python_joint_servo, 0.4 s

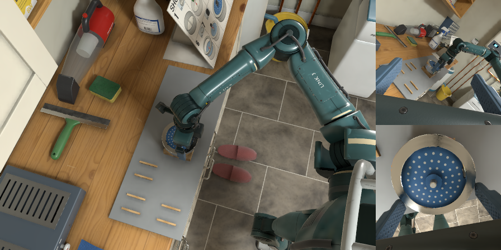R joints 112 52 -120 102 -79 76 53, 461 -272 81, -1 0 -100, -14 -99 0, 110. L joints 26 31 16 117 -75 81 -5, 430 201 297, 35 -94 -7, -84 -34 42, 110. Torso joints 419. Base. Camera 354 106 1064, 11 -39 -91, -98 -19 -4
right.servo_j([1.954, 0.914, -2.096, 1.782, -1.376, 1.320, 0.923])
right.gripper.move(0.110)
left.servo_j([0.461, 0.547, 0.273, 2.049, -1.309, 1.415, -0.083])
left.gripper.move(0.110)
torso.move(0.419)
base.move(0.000, 0.000, 0.000)

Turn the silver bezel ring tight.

right.servo_j([1.909, 0.959, -2.047, 1.738, -1.405, 1.354, -0.015])
left.servo_j([0.454, 0.545, 0.275, 2.050, -1.310, 1.415, -0.089])
torso.move(0.421)
